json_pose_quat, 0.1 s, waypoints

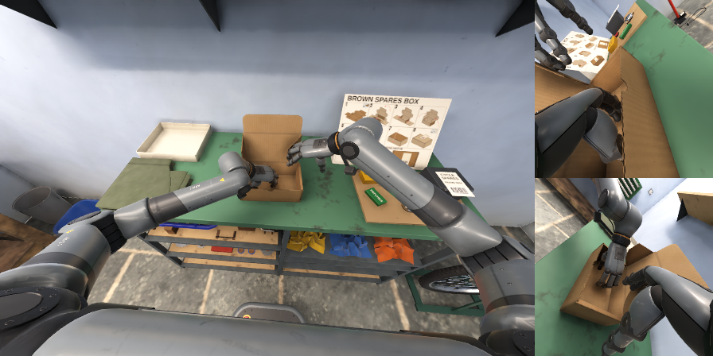R 571 -100 154, 27 2 -96, 23 97 9, 96, tips 17 -13 122, 29 106 124, 6 108 125, -18 105 121. L 573 52 21, 25 6 -97, -38 93 -4, 53, tips 17 -12 123, 27 -80 125, 6 -81 124, -16 -82 121. Base. Head 4 50. Camera 121 6 608, 64 5 -76, 7 -100 0
{"right": {"position": [0.571, -0.100, 0.154], "rotation": [0.135, 0.121, 0.983, 0.028], "gripper": 0.096, "thumb": [0.017, -0.013, 0.122], "index": [0.029, 0.106, 0.124], "middle": [0.006, 0.108, 0.125], "ring": [-0.018, 0.105, 0.121]}, "left": {"position": [0.573, 0.052, 0.021], "rotation": [0.132, -0.193, 0.972, 0.007], "gripper": 0.053, "thumb": [0.017, -0.012, 0.123], "index": [0.027, -0.080, 0.125], "middle": [0.006, -0.081, 0.124], "ring": [-0.016, -0.082, 0.121]}, "base": [0.000, 0.000, 0.000], "head": [0.071, 0.874]}

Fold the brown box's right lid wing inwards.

{"right": {"position": [0.600, -0.075, 0.152], "rotation": [0.135, 0.153, 0.979, 0.024], "gripper": 0.095, "thumb": [0.017, -0.014, 0.121], "index": [0.029, 0.107, 0.124], "middle": [0.006, 0.107, 0.124], "ring": [-0.018, 0.109, 0.120]}, "left": {"position": [0.573, 0.053, 0.003], "rotation": [0.124, -0.191, 0.973, 0.026], "gripper": 0.060, "index": [0.027, -0.093, 0.125], "middle": [0.006, -0.082, 0.124]}, "head": [0.079, 0.872]}
